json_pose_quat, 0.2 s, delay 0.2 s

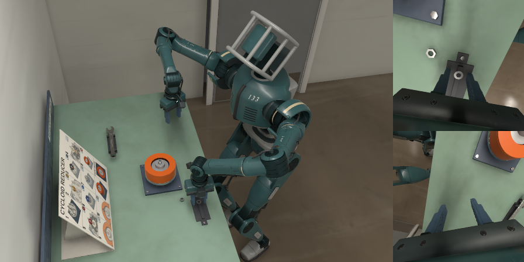R 358 -187 161, 0 0 -100, 98 18 0, 54. L 454 176 21, -1 1 -100, -94 34 1, 36. Base. Camera 1072 1039 1408, -41 -60 -68, -84 55 3
{"right": {"position": [0.358, -0.187, 0.161], "rotation": [0.000, -0.642, -0.767, 0.001], "gripper": 0.054}, "left": {"position": [0.454, 0.176, 0.021], "rotation": [0.000, -0.573, 0.820, 0.007], "gripper": 0.036}, "base": [0.000, 0.000, 0.000]}

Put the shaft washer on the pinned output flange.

{"left": {"position": [0.455, 0.176, 0.022], "gripper": 0.000}}
